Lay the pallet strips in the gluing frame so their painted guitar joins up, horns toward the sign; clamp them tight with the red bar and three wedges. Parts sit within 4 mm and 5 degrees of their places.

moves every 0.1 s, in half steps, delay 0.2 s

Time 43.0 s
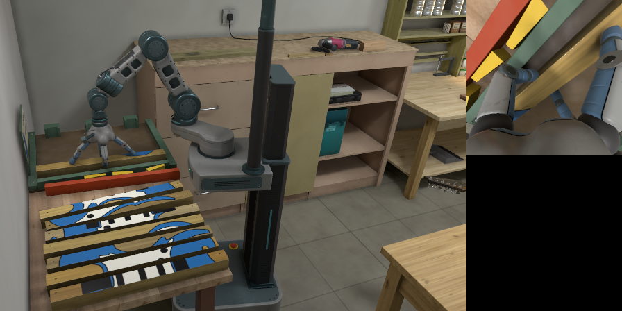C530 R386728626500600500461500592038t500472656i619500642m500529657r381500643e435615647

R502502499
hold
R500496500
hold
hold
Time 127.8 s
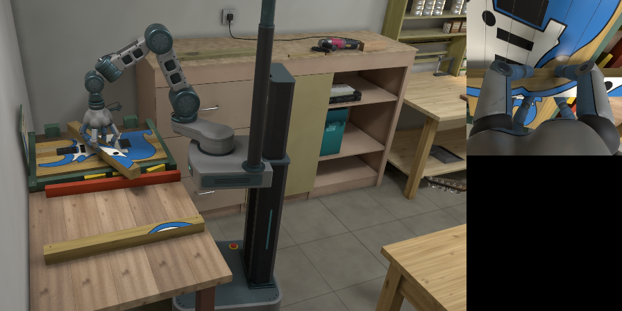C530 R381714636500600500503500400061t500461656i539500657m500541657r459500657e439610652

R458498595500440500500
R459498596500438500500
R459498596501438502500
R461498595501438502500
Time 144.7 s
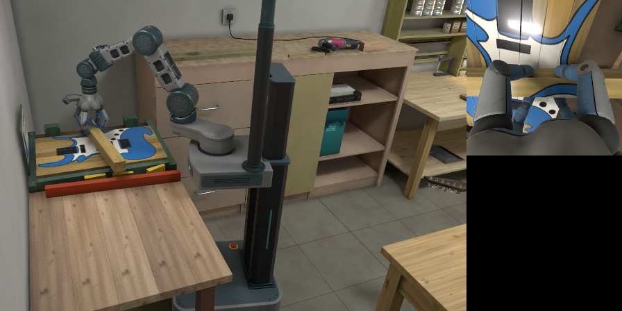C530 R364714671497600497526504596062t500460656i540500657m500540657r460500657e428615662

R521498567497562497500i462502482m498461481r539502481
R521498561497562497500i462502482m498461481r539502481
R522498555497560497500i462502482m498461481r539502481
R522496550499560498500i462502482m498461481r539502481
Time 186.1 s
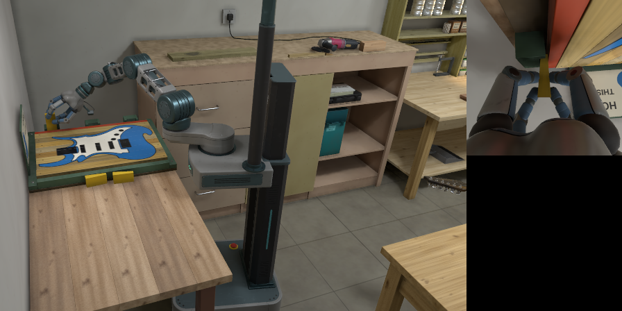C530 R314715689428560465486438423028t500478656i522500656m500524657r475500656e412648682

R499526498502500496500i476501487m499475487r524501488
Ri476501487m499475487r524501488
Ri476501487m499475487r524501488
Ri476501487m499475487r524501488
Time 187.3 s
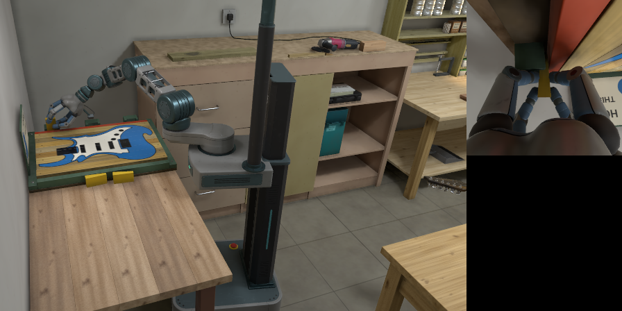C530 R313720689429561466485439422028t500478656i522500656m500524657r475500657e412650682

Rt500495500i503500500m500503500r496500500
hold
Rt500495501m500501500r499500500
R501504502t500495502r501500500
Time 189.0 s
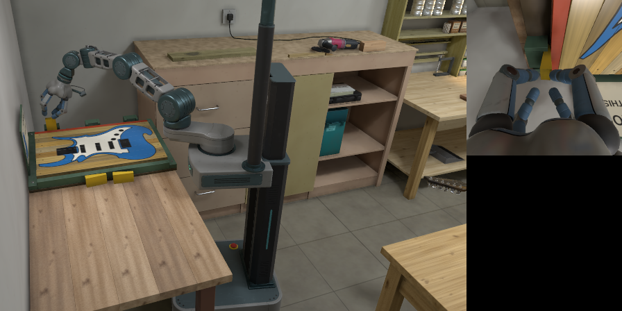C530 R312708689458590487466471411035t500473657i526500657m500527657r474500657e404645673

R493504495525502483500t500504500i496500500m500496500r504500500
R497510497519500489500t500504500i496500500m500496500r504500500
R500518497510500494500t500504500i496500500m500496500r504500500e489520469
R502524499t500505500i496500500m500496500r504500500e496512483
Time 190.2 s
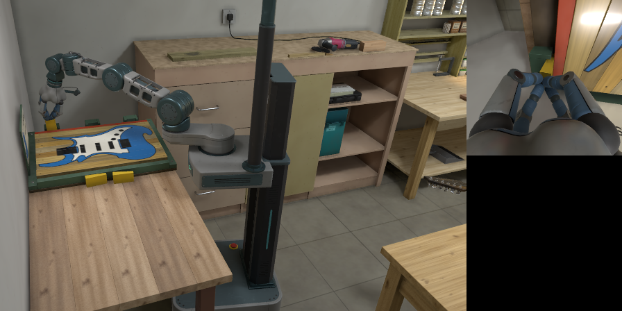C530 R311712688471595508463496407014t500483658i508500656m500515658r488500657e398652659

R501476504t500498500i511500502m500505499r492500500
R509468498t500485500i525500500m500519498r478500499
R521472482r478500499
R545486461503502500500m500513499
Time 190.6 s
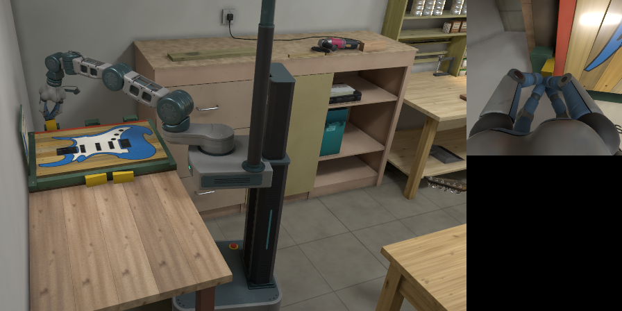C530 R311710689472596508462496408013t500483657i509500658m500515659r490500658e398651659

R572498443m500505500
R595502423504504499500
R605504417
R608506420503504497500
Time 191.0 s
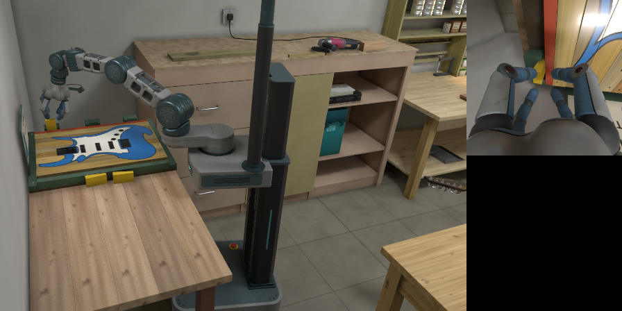C530 R320707682471595509461497408046t500468658i532500657m500532657r469500657e405639648

R608504420503504497500
R607504418503504497500e588454418
R607506416503504497500
R608506417503506497500
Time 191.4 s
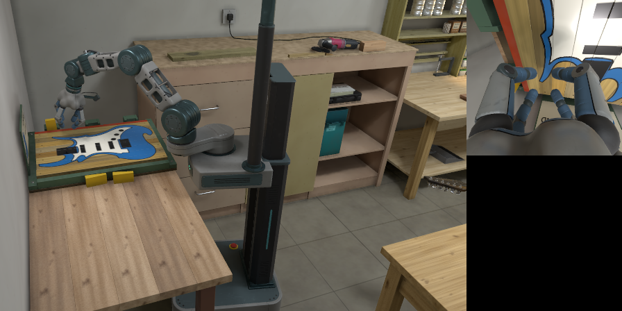C530 R342707665471595511459499409046t500468658i533500657m500533657r468500657e424624629

R607506418
R607506418503504497500
R604506418503504497500
R595504426503504497500
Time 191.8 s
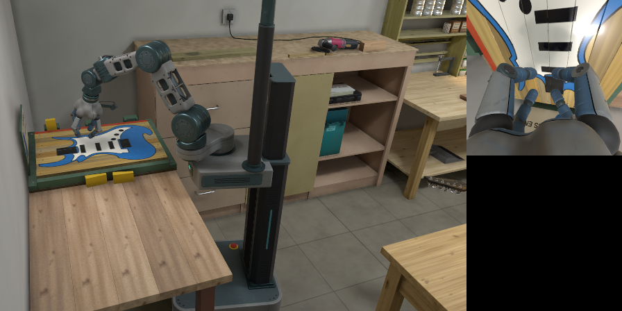C530 R364709647472595514456500410046t500468658i533500657m500533657r468500657e443615614

R584504435
R572504443500502497500
R565504449500502497500
R562504452503504497500
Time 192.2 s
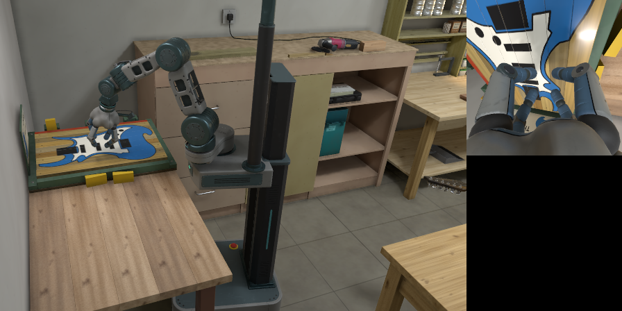C530 R384709632473595517454502411046t500468658i533500657m500533657r468500657e461609603

R560506453
R559512452
R559522455
R554534459502502499500
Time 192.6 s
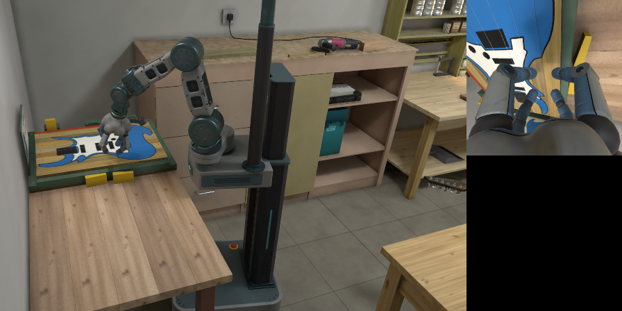C530 R398710621473595519452504412046t500468658i533500657m500533657r468500657e473607598

R549540462
R538540470
R525534481
R512520490
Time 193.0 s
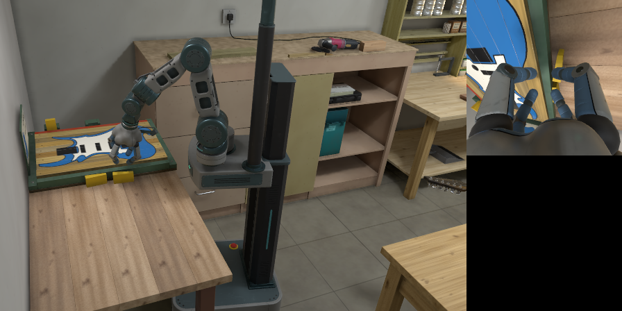C530 R409717612474595520452505413046t500468658i533500657m500533657r468500657e479607595

hold
hold
hold
hold
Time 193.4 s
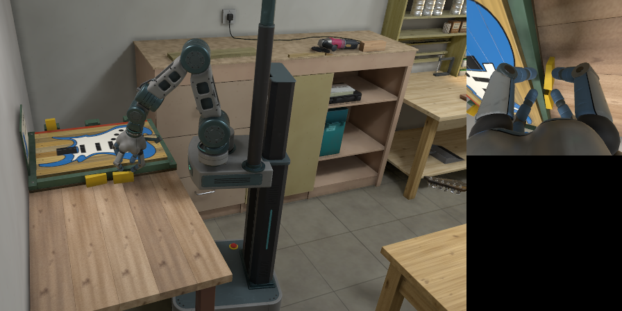C530 R413721609474595520452505413046t500468658i533500657m500533657r468500657e478607594

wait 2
R500518500
R500532500
R500530500
R502520499
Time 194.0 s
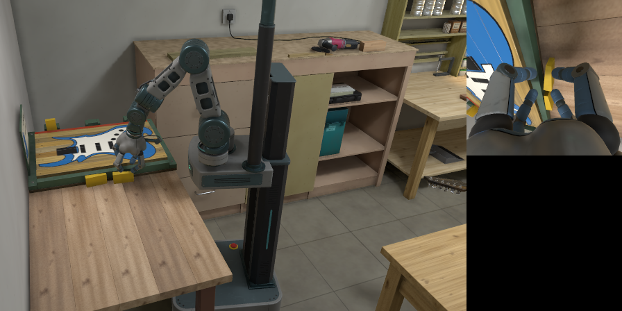C530 R413724609474595520452505413046t500468658i533500657m500533657r468500657e477607594

R503514492
R505516488t500501500m500499500r501500500
R504514489t500505498i494500498m500494498r506500498
R502514493t500509497i487500495m500486495r513500495
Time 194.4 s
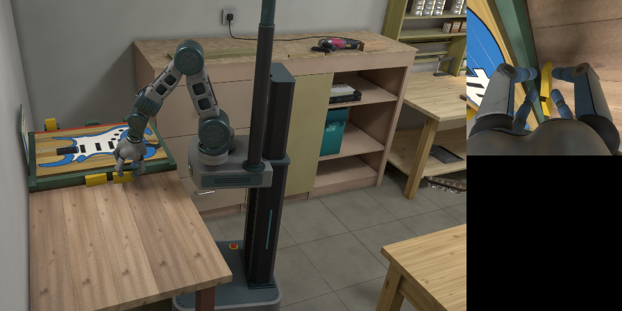C530 R413728608474595520452505413045t500468657i533500657m500533657r468500657e473609594

R500516497t500513495i481500492m500481492r519500492e490508498
R500522497t500496502i503500502m500504502r496500502e485510497
R503520497499500498500r491500504e486510499
Rt500493503m500505505r495500505e487506500
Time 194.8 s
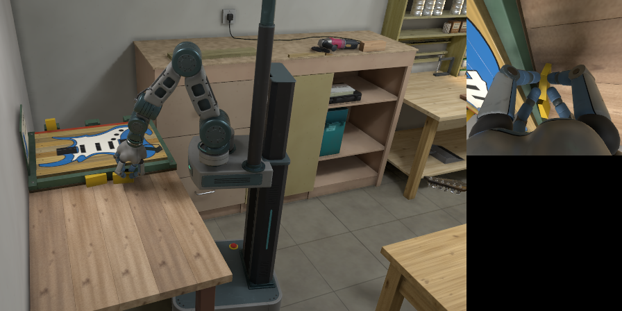C530 R413730607473594520451505413022t500478654i520500652m500518652r478500653e471610593

Rt500499501r496500505
R500518500498500494500r496500504
Rm500495500r497500504
Rm500494500
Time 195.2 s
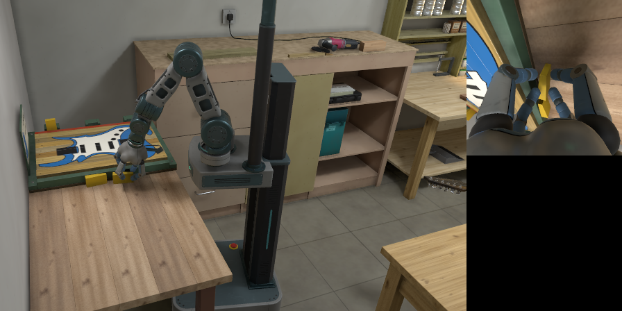C530 R413730607472594520451504413036t500470658i530500657m500525658r476500654e472610593

hold
Rm500494500r497500504
Rm500494500
Rm500494499
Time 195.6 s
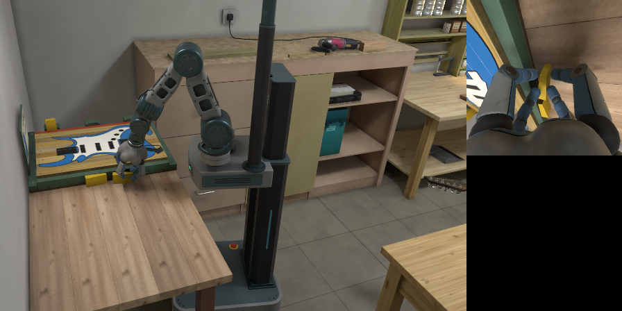C530 R413730607472594520451504413030t500471658i530500657m500520658r476500654e472610593

Rt500503499i497500499m500496498r496500503
Rt500509497i489500496m500488494r504500500
Rt500513494i481500492m500481489r511500496
Rt500512495i482500492m500479488r514500495
hold
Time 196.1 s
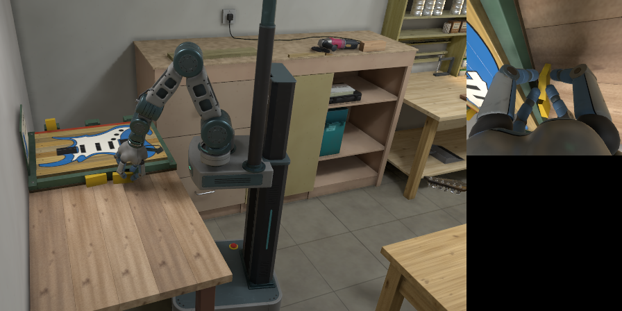C530 R413730607472594520451504413023t500474657i526500656m500516658r476500654e472610593

R503516497t500509496i493500497
R504510499496498493500
R515508495493494492500i494500497m500482489
R529508488491486492500r507500498e518496508
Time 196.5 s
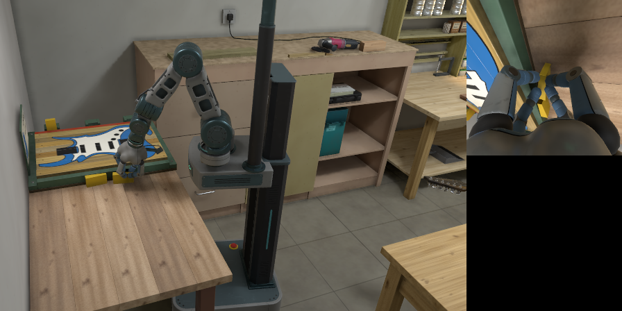C530 R413730607472594520451504413018t500476656i515500652m500514656r480500652e472610593

R544508480487478491500m500486491r504500499e530496514
R554510474484474488500t500511495m500490495r503500500e534496515
R546512476485476489500t500512495i494500497r504500500e526502515
R534520481488482492500e506506513
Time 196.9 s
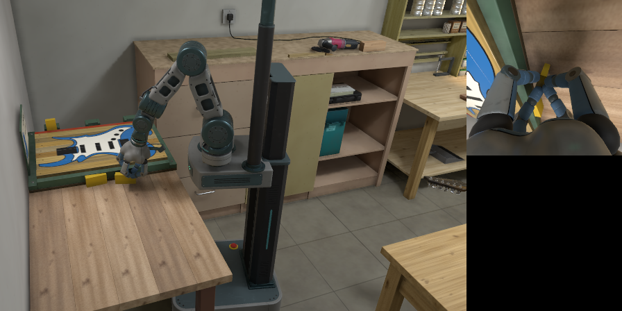C530 R417730605473596512460500408012t500476656i514500651m500507652r484500650e476609595

R522522489t500506498i497500499m500496498r502500500e494506508
R516524491496496493500t500499500i501500500m500500499r501500500
Rt500497500i502500500m500502500r498500500
R512522495t500496500i504500501m500504500r496500501
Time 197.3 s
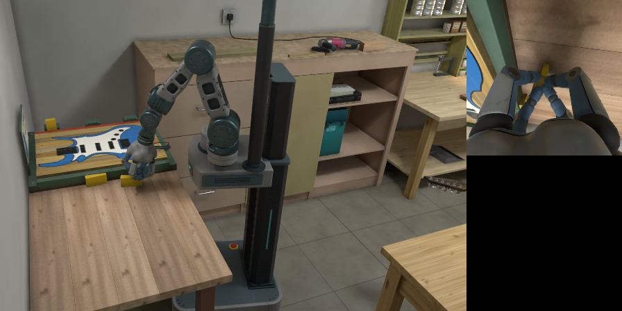C530 R423730601474597502471494404011t500477656i514500651m500507653r484500650e482609597

Rt500489501i513500503m500519502r487500505
Rt500488501i519500504m500527503r480500508
Rt500493501i516500504m500522503r475500510
Ri510500503m500512502r472500511
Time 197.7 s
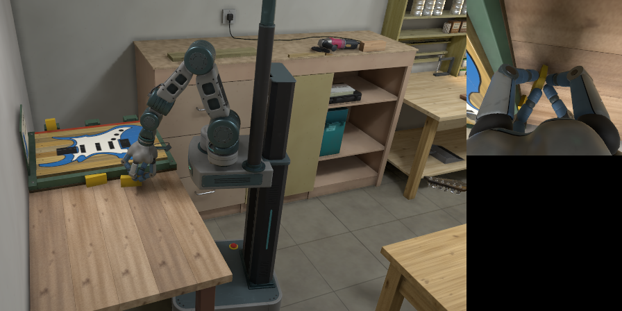C530 R423731601475597502472494404024t500470656i519500652m500513654r480500648e482609597

R497516497499500490500t500504500i501500502m500501501r486500509
R490516495504500480500t500505500m500498501r490500508
R488518495508500469500r494500506
R488520492510502462500r494500505
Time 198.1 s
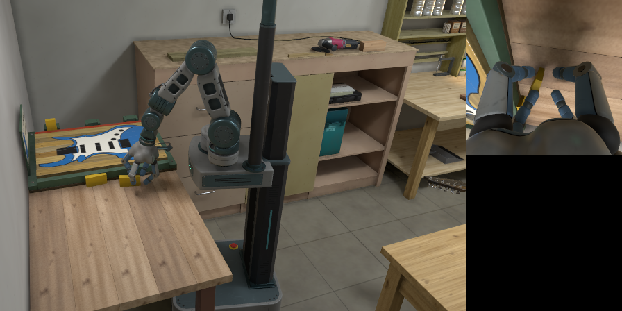C530 R424730601476597502472495404051t500464657i535500657m500534657r470500652e482609597

R488522489510502457500r493500506
R488522489510502457500r492500507
R488524489510502457500r490500508
R489524491510502457500t500501500i499500500m500498500r484500509
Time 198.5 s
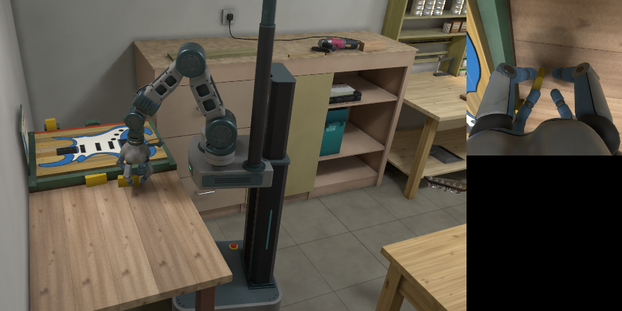C530 R421729600495599510470508405045t500468657i533500657m500532657r478500649e472611593

R489522491512500458500t500500501m500501500r484500510
R489520494512500458500t500499500m500501500r479500513
R488518492511502461500m500501500r473500515
R485516495513502463500r467500516
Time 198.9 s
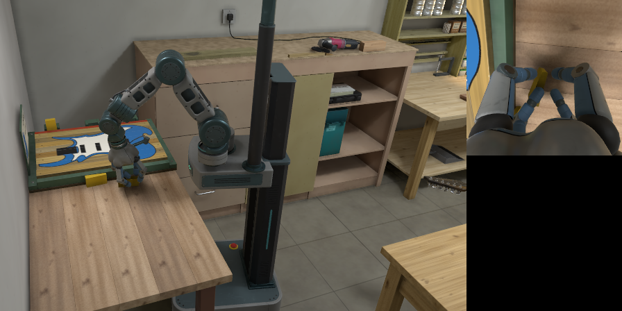C530 R419730598522596518473524407044t500468658i532500657m500531657r488500645e456618589

R485516495511502467500r461500517
R486516496508502469500t500501500r456500517
R492512499506502476500r461500512
Rr498500500
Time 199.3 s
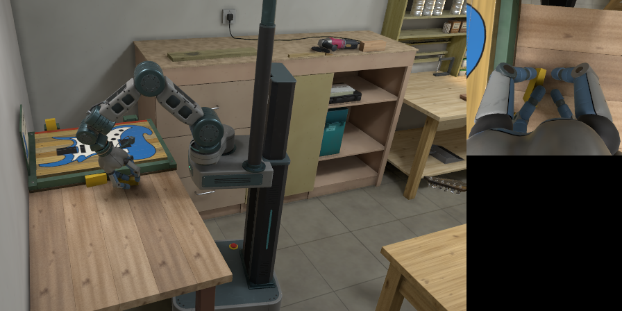C530 R417730596545585526480538410046t500467657i532500657m500532657r484500651e439627585

Rr501500498
Rr504500498
Rr503500498
Rr503500499
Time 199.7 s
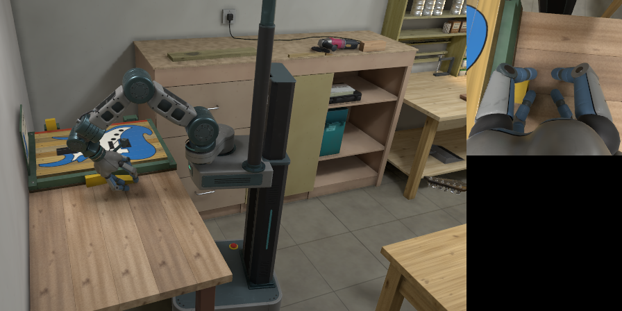C530 R416731596553580528483543411045t500468657i532500657m500532657r462500660e433631583

Rr503500499
Rr503500499
hold
hold
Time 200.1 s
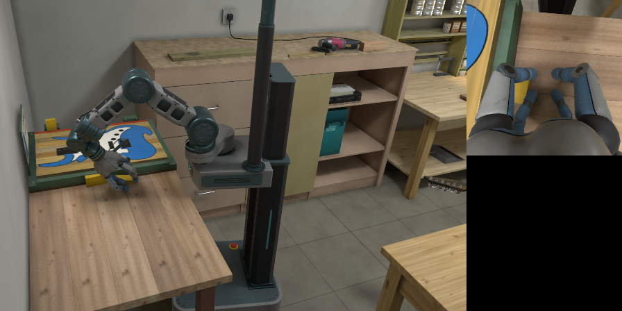C530 R416732596554580528483543411045t500468657i532500657m500532657r466500658e432631584

R498480501r501500500
R498462501t500493500i507500500m500506500r495500500
R497458500501506502500t500481500i519500500m500518500r483500500e517484501
R493468498502512506500t500471500i529500500m500529500r471500500
R487480498505522512500t500466500i535500500m500535500r464500500
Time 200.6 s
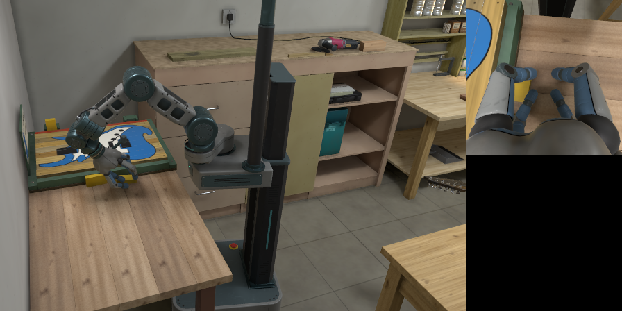C530 R416728596554580528483542411048t500467657i533500657m500533657r467500657e433629584

R482490497505530515500t500476500i527500500m500527500
R480496496506534516500
R480498496506534516500
R480498496506534516500
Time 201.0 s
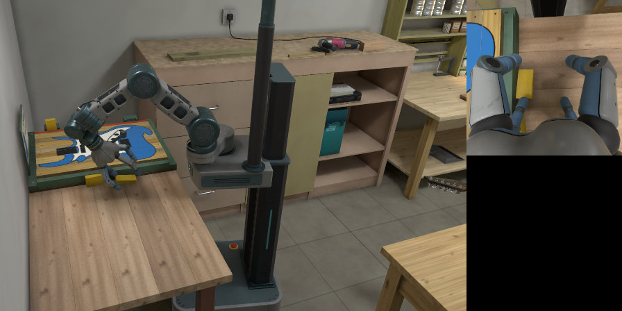C530 R413723596551583522467543416120t500430658i568500658m500568658r431500658e437628585

R480498496504534517500
R480498496504534517500
R480498496504534517500t500499500
R480498496506534516500e522510510
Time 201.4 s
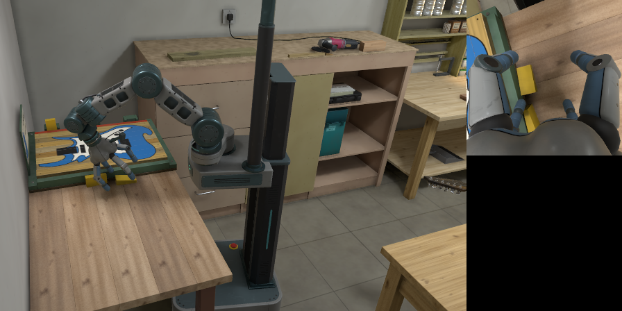C530 R409723594546588514443541429130t500426658i575500658m500574658r426500658e440628588

R480500496506534516500e522506510
R480500496504534517500
R479498497506534519500
R480498496504534517500
